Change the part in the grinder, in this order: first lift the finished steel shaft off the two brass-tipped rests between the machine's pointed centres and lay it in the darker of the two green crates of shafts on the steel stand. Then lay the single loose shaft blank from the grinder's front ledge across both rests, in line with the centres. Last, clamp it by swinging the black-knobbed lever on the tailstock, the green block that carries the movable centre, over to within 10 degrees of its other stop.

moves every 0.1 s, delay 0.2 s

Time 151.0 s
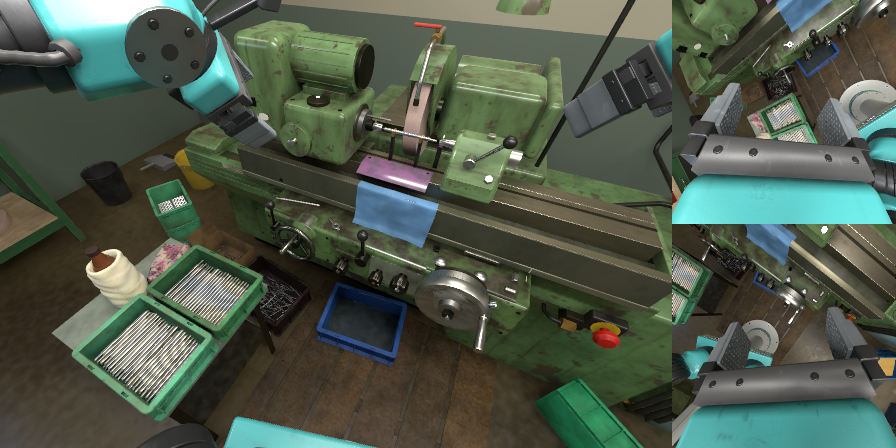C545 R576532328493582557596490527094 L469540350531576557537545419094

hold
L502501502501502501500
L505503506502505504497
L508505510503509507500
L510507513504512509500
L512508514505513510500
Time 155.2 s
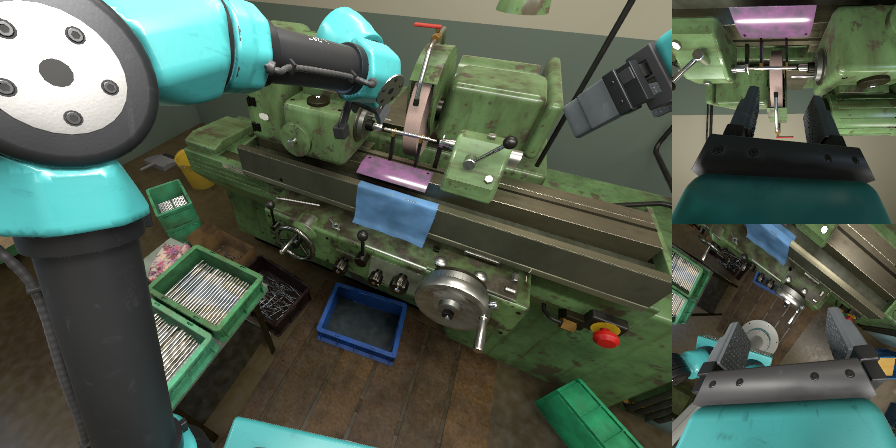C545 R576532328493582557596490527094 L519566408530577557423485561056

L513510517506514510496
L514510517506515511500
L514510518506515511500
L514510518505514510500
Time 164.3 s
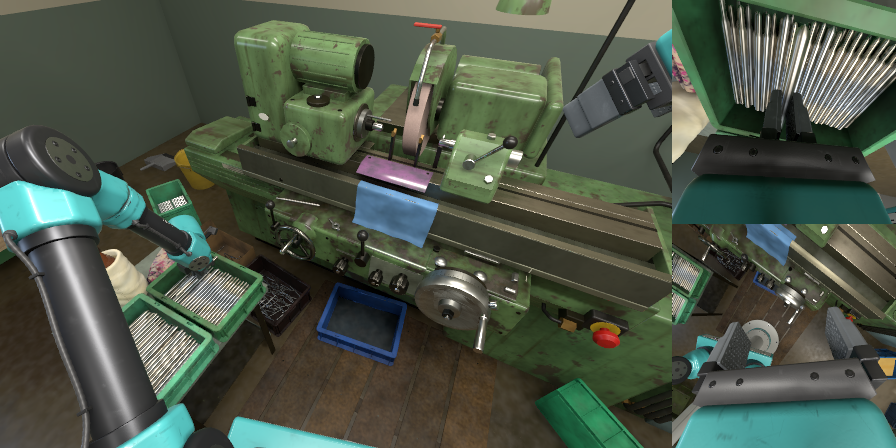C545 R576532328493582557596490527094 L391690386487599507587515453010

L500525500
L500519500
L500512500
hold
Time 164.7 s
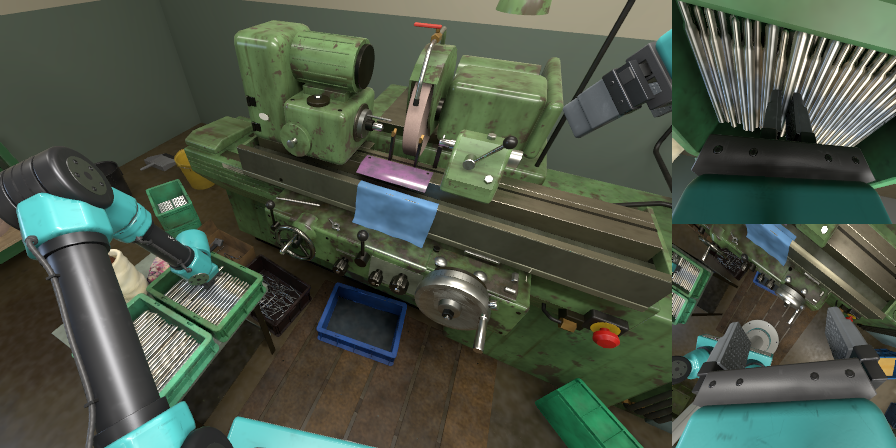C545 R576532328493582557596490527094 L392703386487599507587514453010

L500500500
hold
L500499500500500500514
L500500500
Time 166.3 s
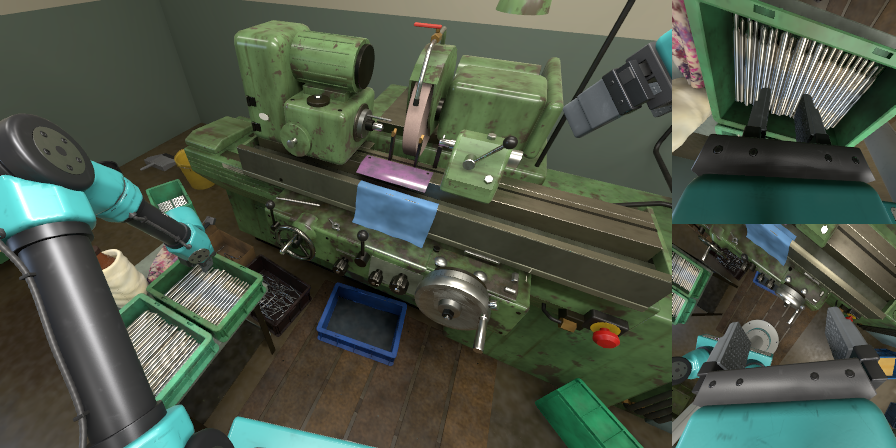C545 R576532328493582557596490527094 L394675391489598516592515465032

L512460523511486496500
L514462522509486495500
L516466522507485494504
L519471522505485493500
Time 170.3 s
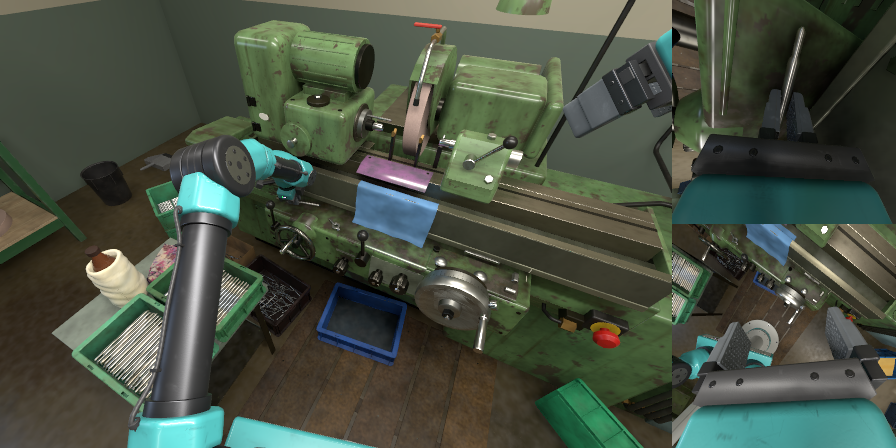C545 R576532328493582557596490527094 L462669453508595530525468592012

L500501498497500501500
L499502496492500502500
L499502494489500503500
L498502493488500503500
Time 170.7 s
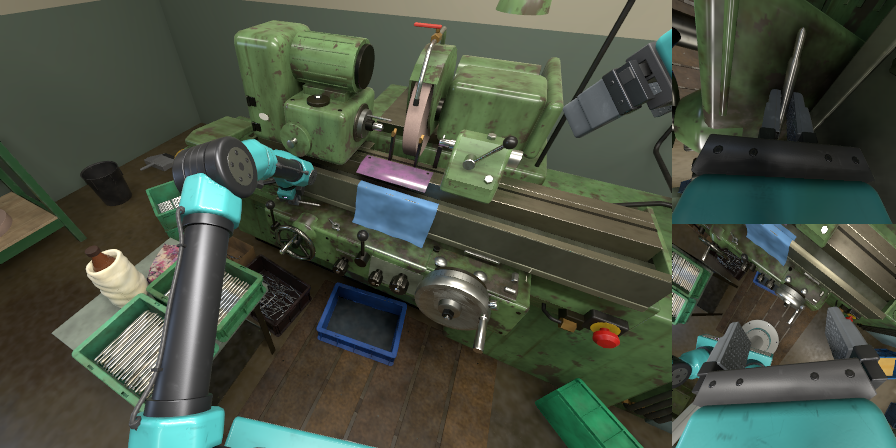C545 R576532328493582557596490527094 L461670453507596526525474593012

L499501495491500502500
L500501498
hold
L500500500500500500488
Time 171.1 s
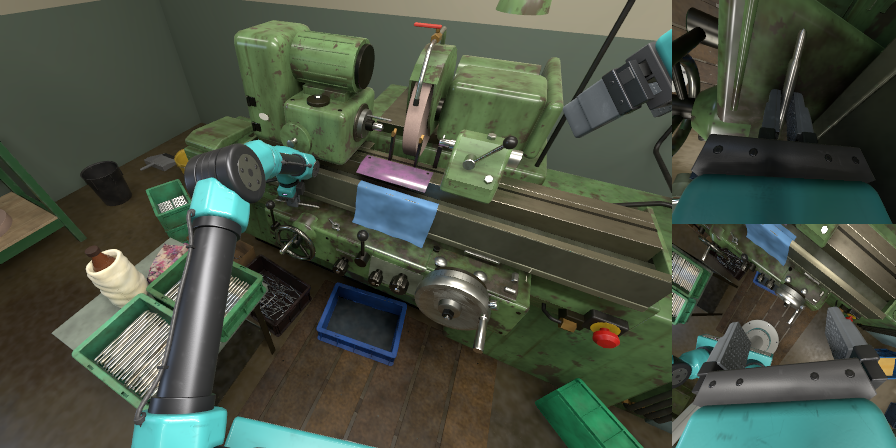C545 R576532328493582557596490527094 L461671450504599513525486596012

hold
hold
hold
hold
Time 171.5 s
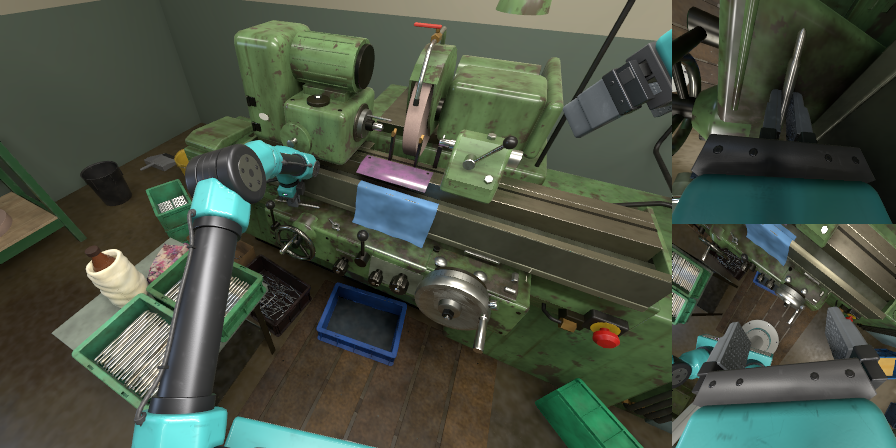C545 R576532328493582557596490527094 L461671450504599513525486596010

hold
L499488497502500500500
L500475494503500499500
L505461489505501499500
L513456484506502498500
L523456481506503498500
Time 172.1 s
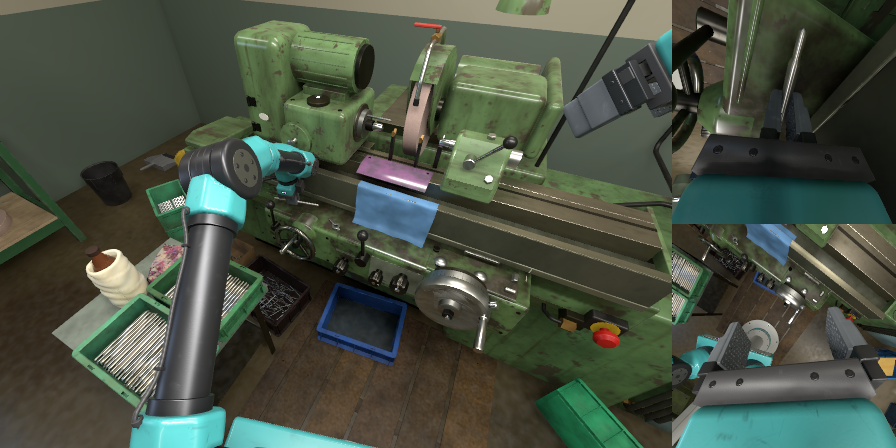C545 R576532328493582557596490527094 L461664449505599517525483595010

L531463479506503498500
L538465478506504497500
L539467478506505497500
L539469478506504497500
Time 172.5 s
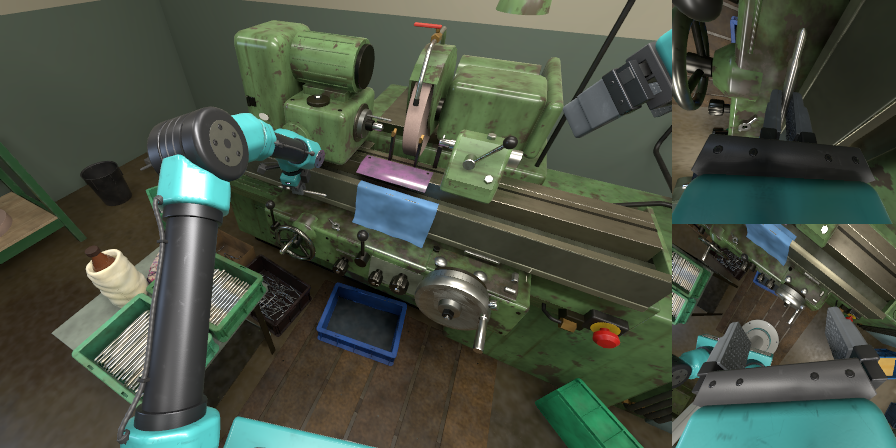C545 R576532328492582557596490527094 L470648441508597525528474592010

L539468478506504497500
L540467478506505498500
L541467480506505498500
L542468483506504497500
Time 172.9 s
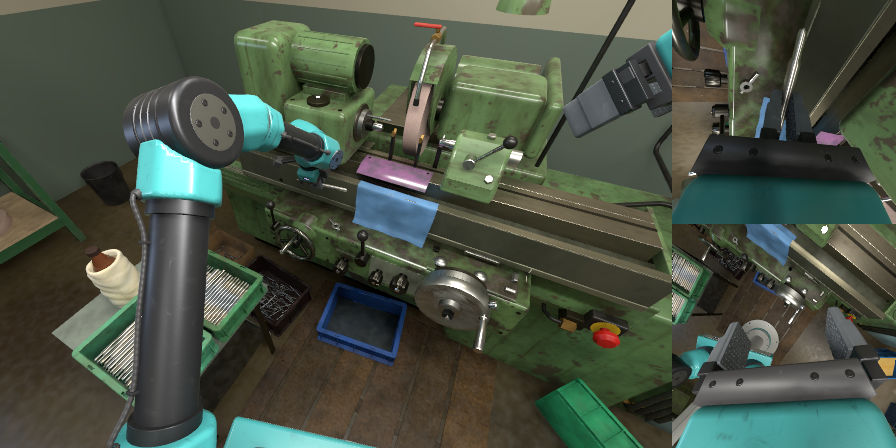C545 R576532328493582557596490527094 L487633431513593533533464587010

L543468488506504497500
L545468495506504497500
L546469502506503497500
L545470510507502497500
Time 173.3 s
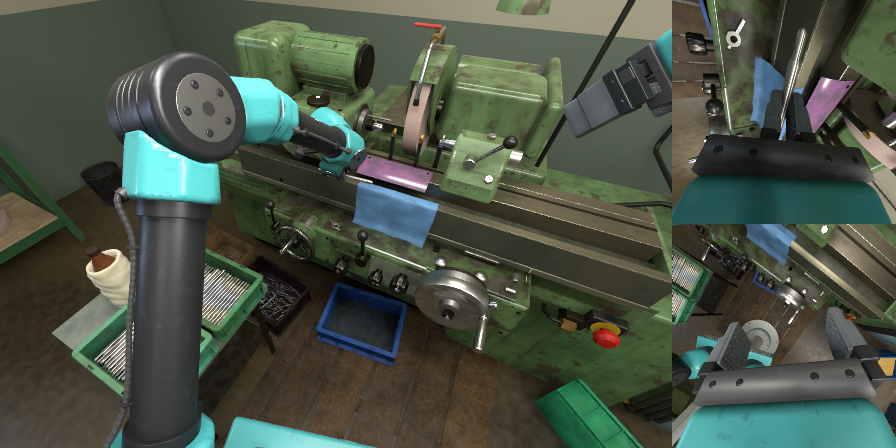C545 R576532328493582557596490527094 L505619424519589541537455581010

L545471517507502497500
L544474524507502496500
L542476529507501496500
L538480532506500497500
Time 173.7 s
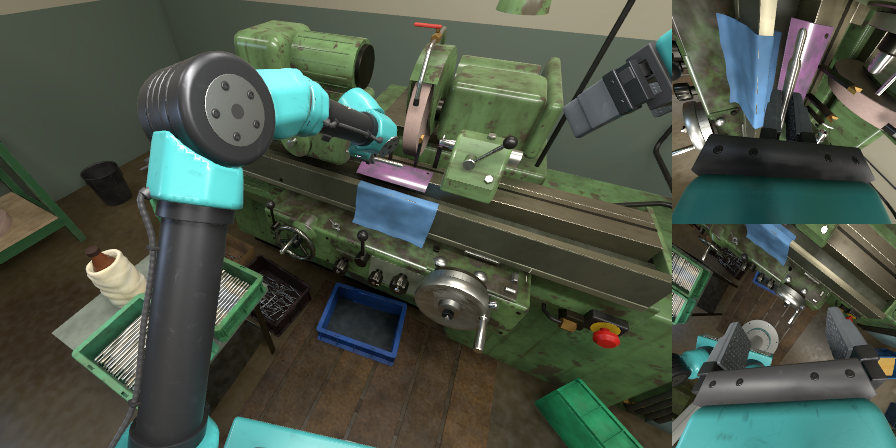C545 R576532328493582557596490527094 L528604429525583549538445574010

L535482532505500498500
L526487525504500498500
L517491517503500498500
L508495509502500499500
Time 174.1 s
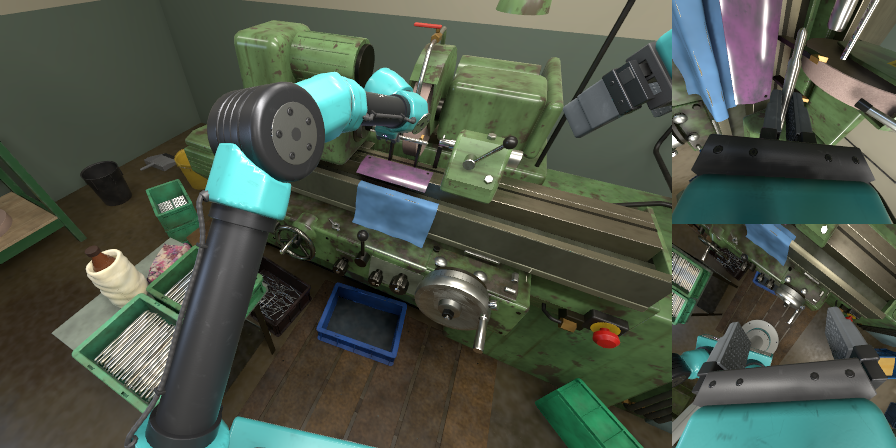C545 R576532328493582557596490527094 L544596442529578555536438569010

hold
hold
hold
L503504508
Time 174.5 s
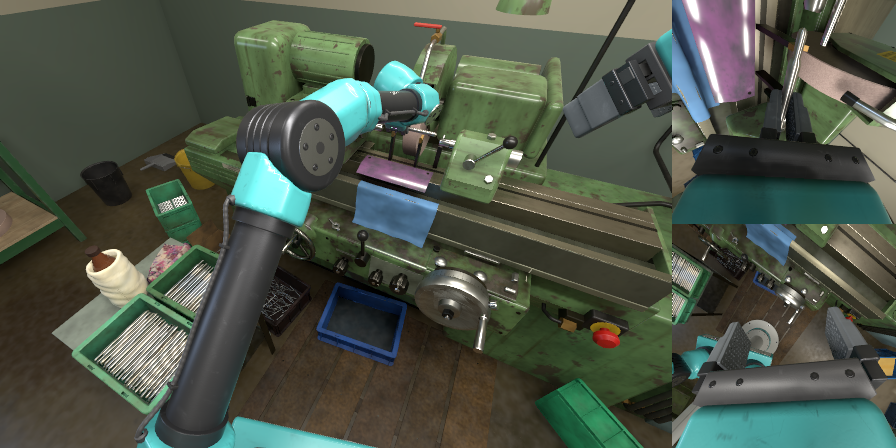C545 R576532328493582557596490527094 L547594445530577557535436568010

L507510517
L511515522
L512515524
L511516522
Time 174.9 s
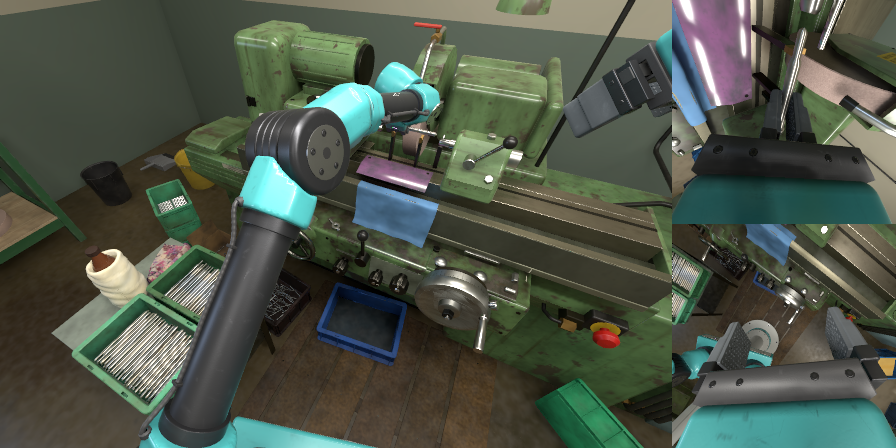C545 R576532328493582557596490527094 L549596448530577557535436568010

L508515518
L505514511
L503511505
L501505501
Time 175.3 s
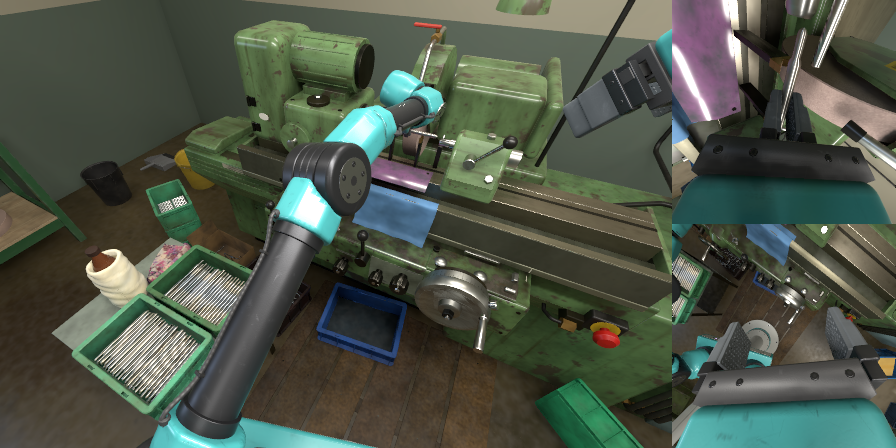C545 R576532328493582557596490527094 L553603457530577557535436568010

hold
hold
L500500500
R501501502500501500497 L500500500500501500518
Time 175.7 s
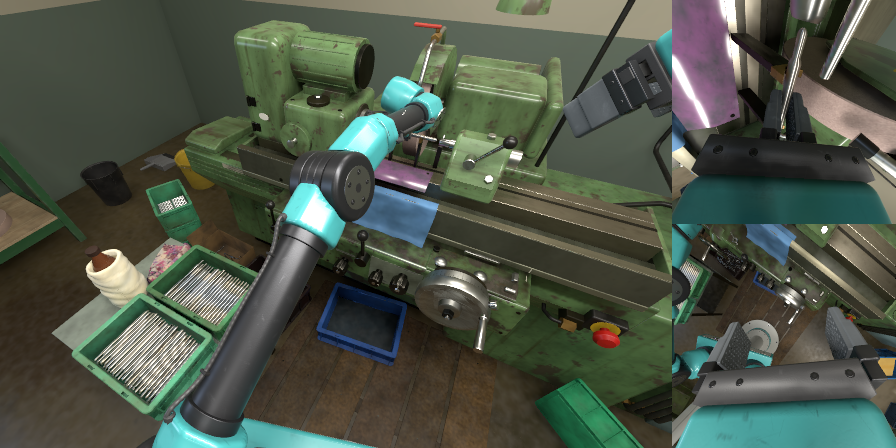C545 R576532328493582557596490527094 L554606459529577557535436568010

R503505511500504501500
R507510523500507502493 L499499499500500500519
R511515536500511503500 L496492492
R513519544500514503495 L491483484500500500507
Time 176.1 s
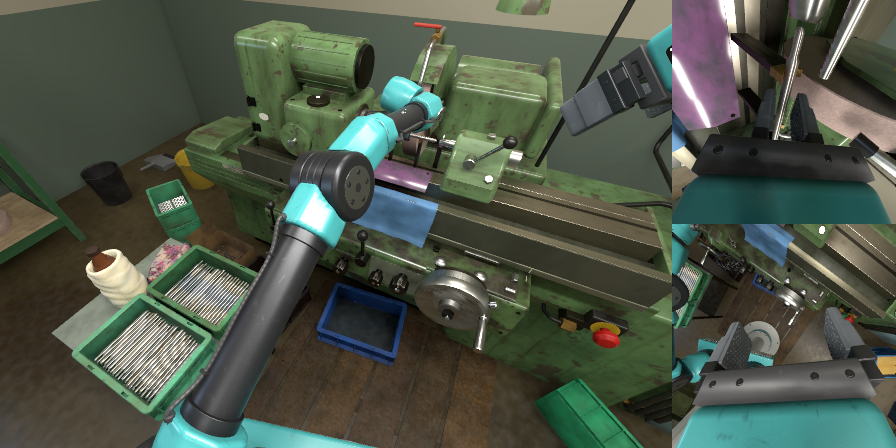C545 R578534333494582557597492522085 L554606459530577557536436568031

R514521548500516503500 L484475475
R515522550501516503494 L477471469500500500505
R515522550501516503500 L469471468
R515522550500517503495 L464475469499500500504
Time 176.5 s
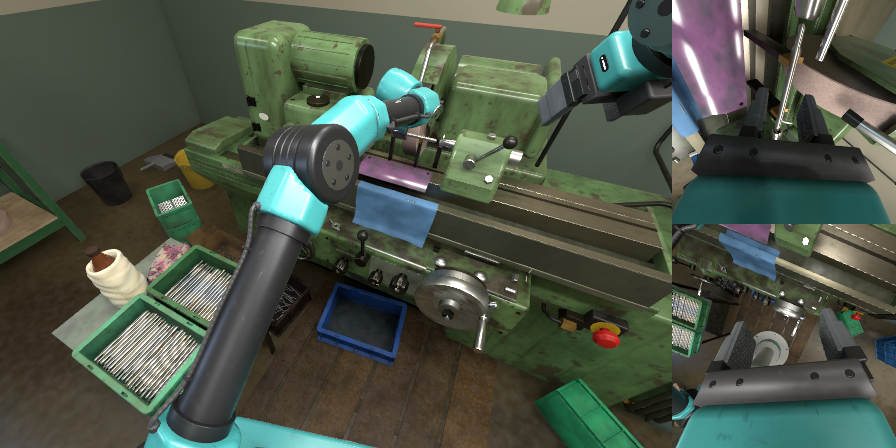C545 R583542351502582557600496502076 L549598451530576557536435568042

R515522549500517503500 L459480473
R515522549501516503494 L455483475499500500504
R515523550501516503500 L451485477
R514524547501516503496 L453486478500500500504
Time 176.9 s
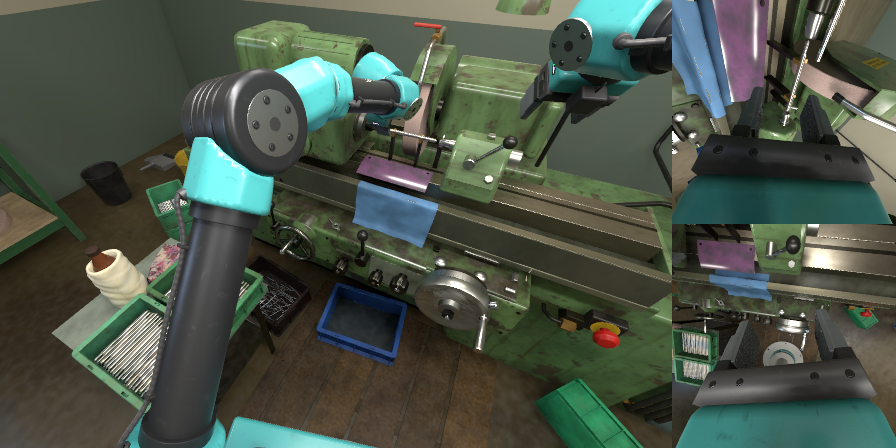C545 R590551372511582556597501478065 L532588438530576557535435568050

R514529543501517503500 L452486477
R513531535501516503500 L453487477499500500504
R510527525500512502500 L455487478
R507520516500508502500 L458487480
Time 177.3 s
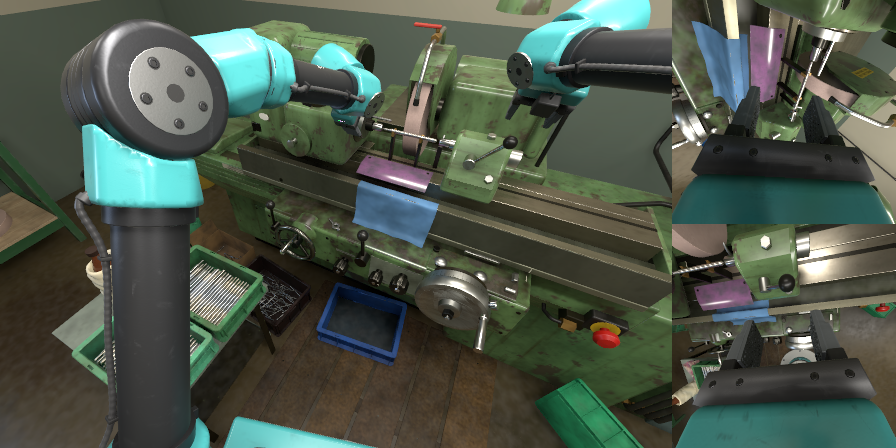C545 R596563391520583552589506455059 L511581428530576558535435568058

R504510507 L468490484
L479494490
L489497495
hold
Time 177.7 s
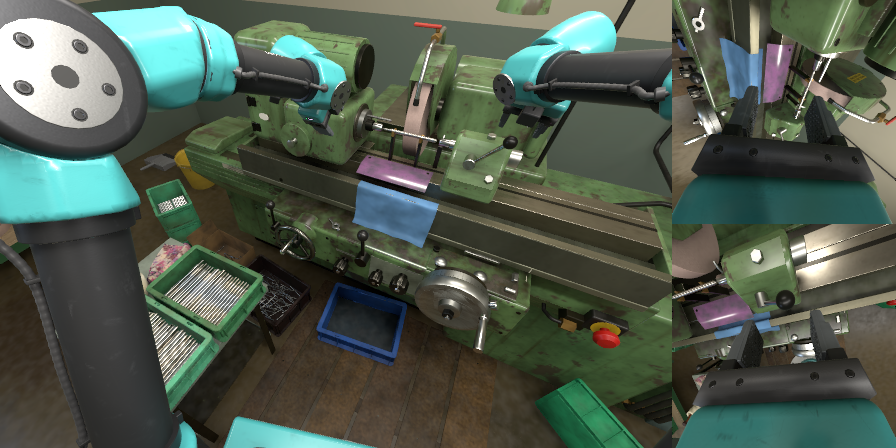C545 R599570397523583550584509447059 L494576420530576557535436568059

hold
hold
R502510505500500500494
R505521511500500500489
R508529516
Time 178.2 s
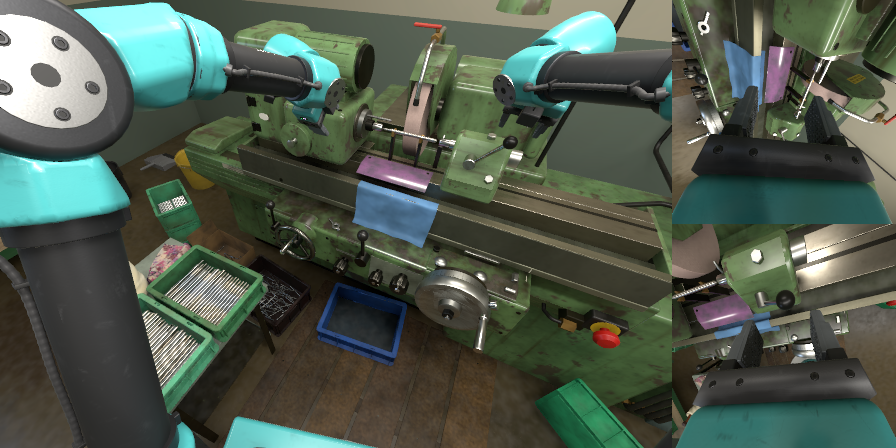C545 R599570397523583550584509447059 L493576419530577557535436568059

R510531517501500499500
R508527515
R505519510
R502509506
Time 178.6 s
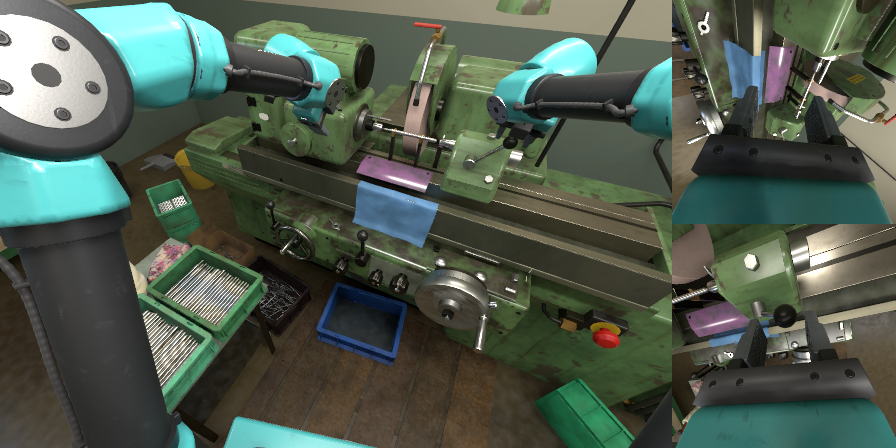C545 R602581404524583550584508447048 L493576419530577557535436568059

hold
R500500500
R500500500500500500474
hold
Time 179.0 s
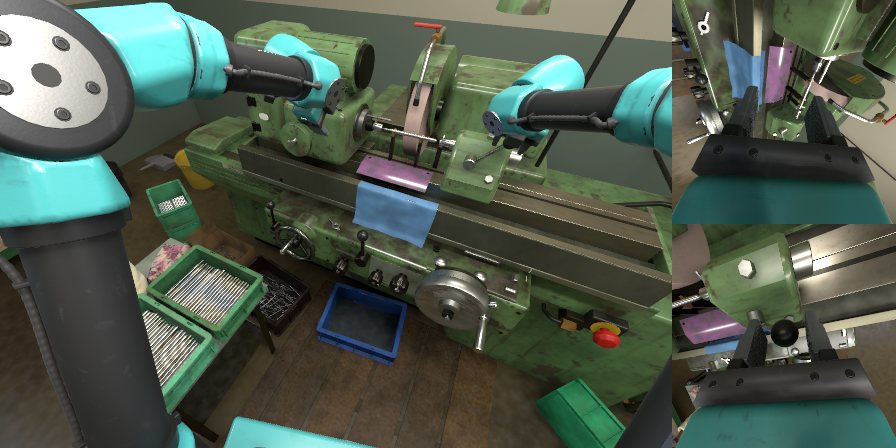C545 R603586407524583551584508447048 L493576419530577557535436568059

hold
hold
hold
hold
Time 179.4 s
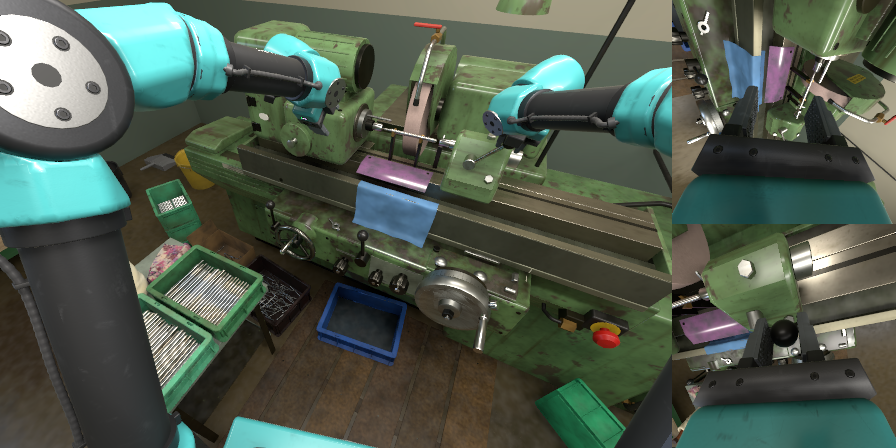C545 R603586407524583551584508447032 L493576419530577557535436568059

hold
R498498501498500497500
R495496502497500494500
R491493504494500489500
R487491507492500485500
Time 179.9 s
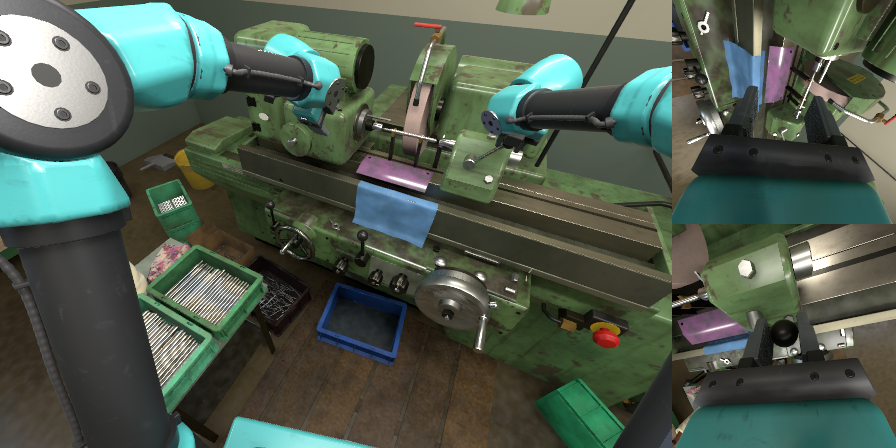C545 R603586407526583550584506447032 L493576419530577557535436568059

R485491508491500484500
R485493508492500485500
R486495507492500484500 L500500500
R487496507492500485500
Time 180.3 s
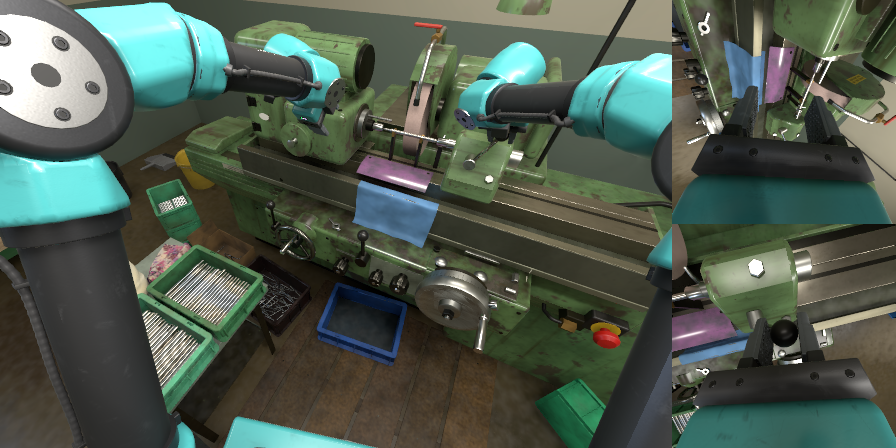C545 R598582409545580539582480447031 L493576419530577557535436568059

R486497507492500485500
R487498507492500485500
R487499507492500485500
R488500506493500486500
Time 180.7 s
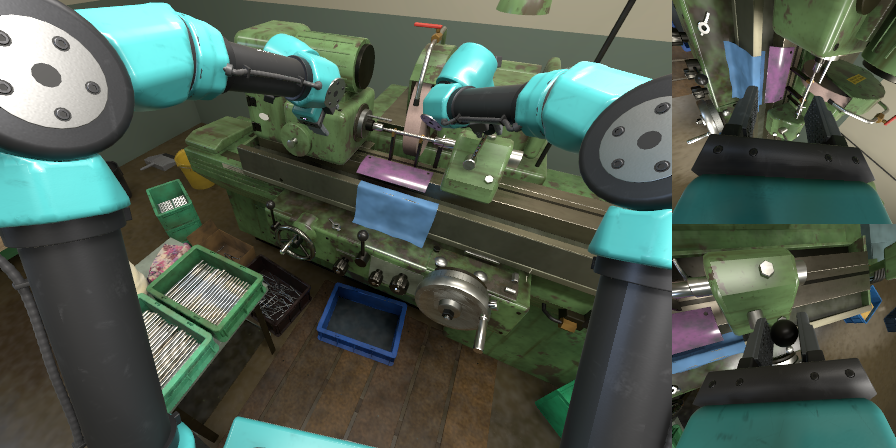C545 R591580413564571529574454451031 L493576419530577557535436568059

R491501505494499489500 L501500500
R494501504496500492500
R497501502497500496500
hold
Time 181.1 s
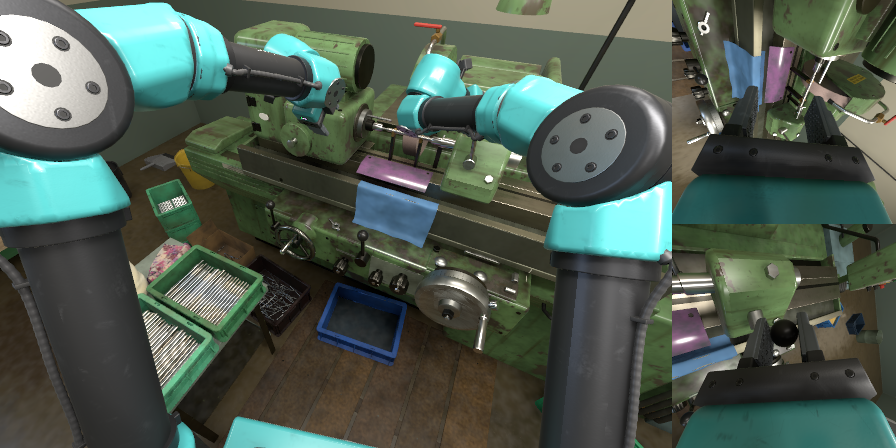C545 R585580416578559522562434457031 L494576419530577557535436568059

hold
hold
R502500499500500500514
hold
hold
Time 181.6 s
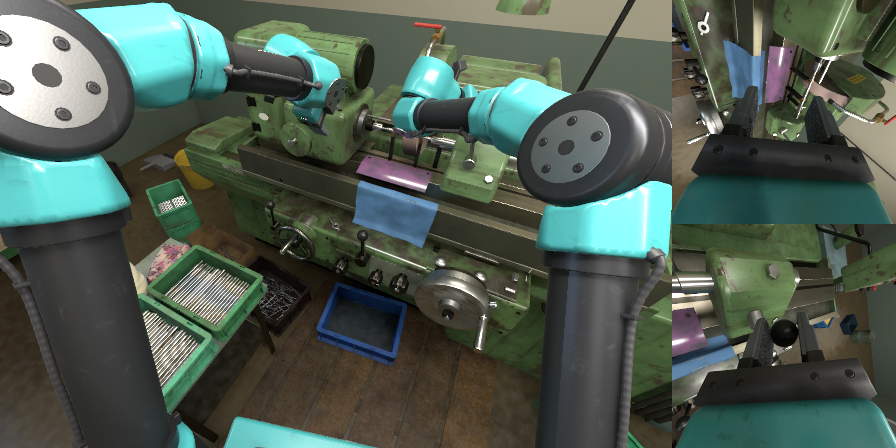C545 R585580416579558522561433458031 L493576419530577557535436568059

R500500500
hold
hold
R496497499500500501506
R489492497
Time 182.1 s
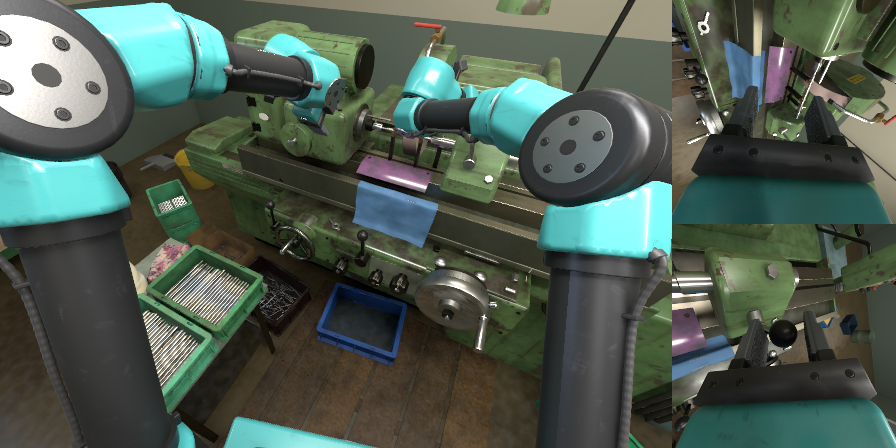C545 R585580416579558522561433458045 L493576419530577557535436568059

R482485491501500501508
R477479483502500503500
R479477473503500506506
R486480465504500509500
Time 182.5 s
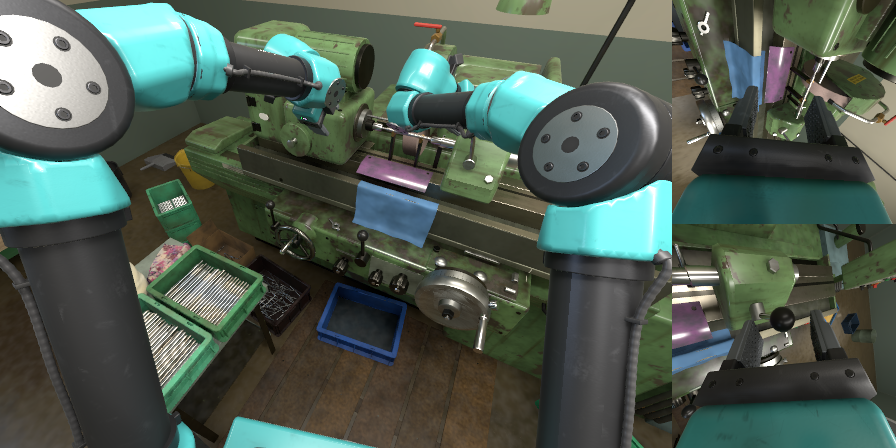C545 R580575413578559522562435457059 L493576419530577557535436568059

R493483461505500511503
R497486462506500512500
R498489468505500510500
R499492477503500507500
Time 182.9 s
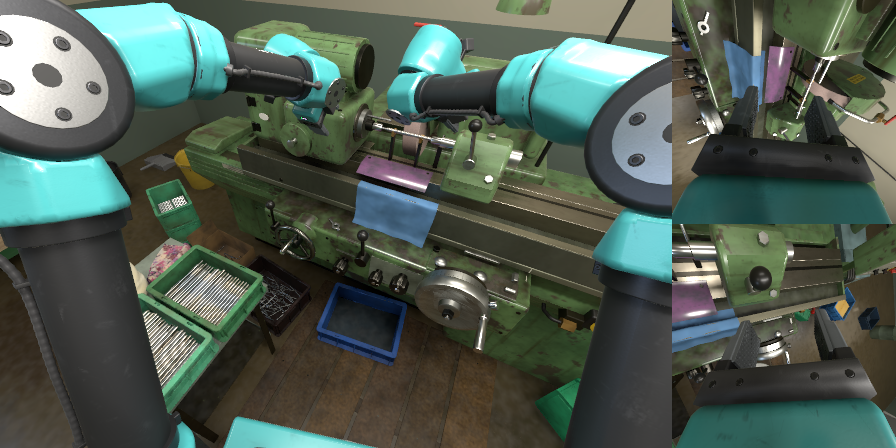C545 R574567398569567527570447453068 L493576419530577557535436568059

R499496487502500505500
hold
hold
R500500500
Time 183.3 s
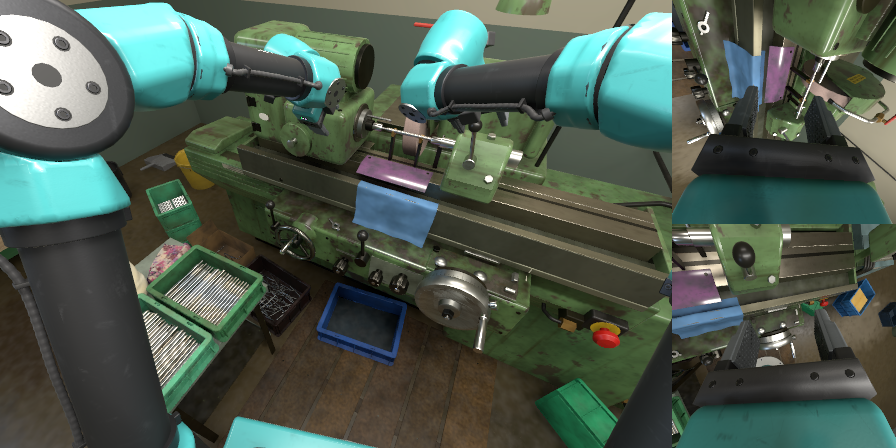C545 R574564389562572531575456451068 L493576419530577557535436568059

hold
hold
hold
hold
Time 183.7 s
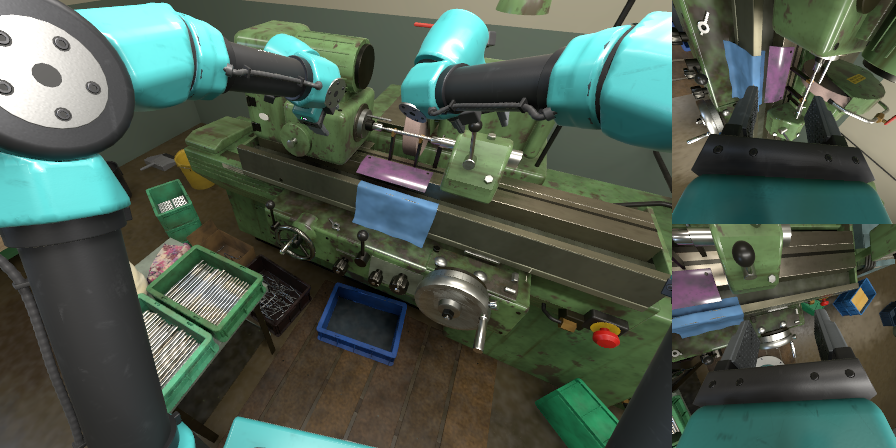C545 R574564389562572531575456451068 L493576419530577557535436568059

hold
hold
hold
hold
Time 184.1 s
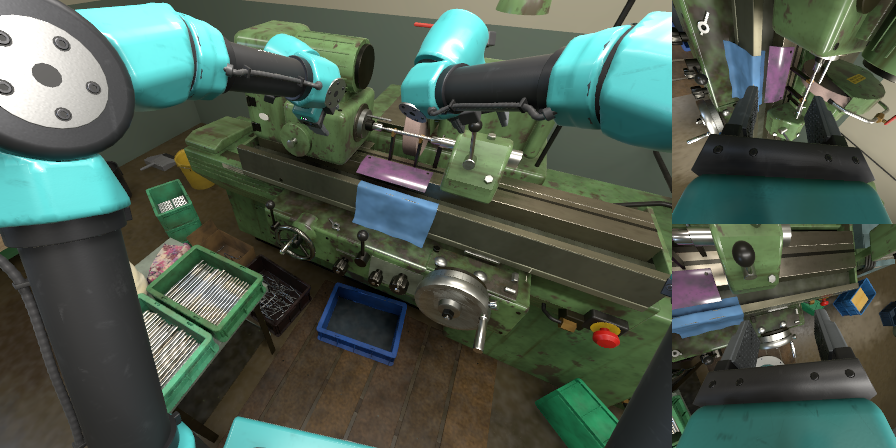C545 R574564389562572531575456451068 L493576419530577557535436568059

done
